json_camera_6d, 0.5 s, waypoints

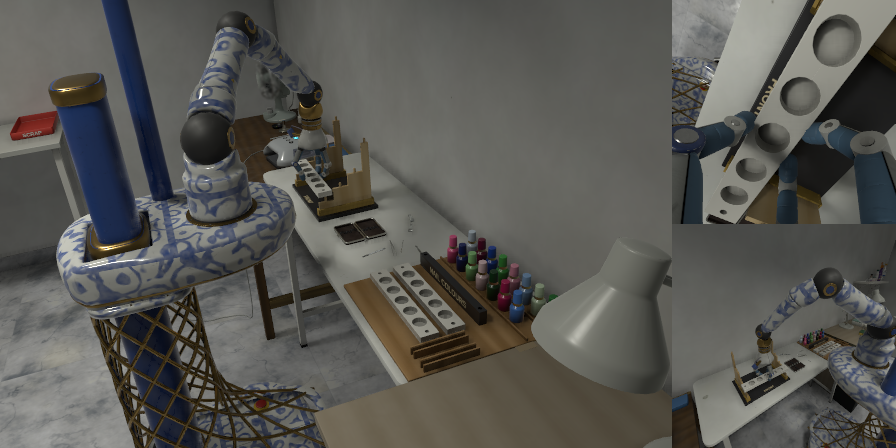R -65 -154 1802, 4 88 46, 94 -19 27, 41, tips 0 -37 147, 18 16 144, -18 16 144. Base. Camera 778, -9 -88 -46
{"arm": {"position": [-0.065, -0.154, 1.802], "rotation": [-0.329, -0.427, 0.842, 0.944, -0.187, 0.273], "gripper": 0.041, "thumb": [0.000, -0.037, 0.147], "index": [0.018, 0.016, 0.144], "middle": [-0.018, 0.016, 0.144]}, "base": [0.000, 0.000, 0.000]}

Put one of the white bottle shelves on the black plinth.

{"arm": {"position": [-0.062, -0.146, 1.808], "rotation": [-0.336, -0.412, 0.847, 0.941, -0.178, 0.286], "gripper": 0.026, "thumb": [0.000, -0.017, 0.141], "index": [0.015, 0.003, 0.141], "middle": [-0.015, 0.004, 0.141]}, "base": [0.000, 0.000, 0.000]}
